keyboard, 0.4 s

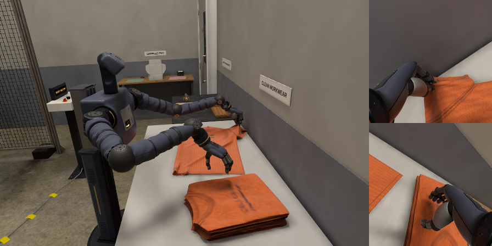R 119 552 876, 0 100 0, 99 0 -16, 60, tips 15 9 124, 21 84 125, 4 84 125, -12 85 122, -28 87 109. L 347 606 1510, 13 99 1, -99 13 -4, 0, tips 13 -42 124, 23 -52 126, 4 -52 127, -13 -47 122, -28 -49 109. Base. Camera 1499, -2 36 93, 100 5 0

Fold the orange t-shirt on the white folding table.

L> d7 r6 w1 l4
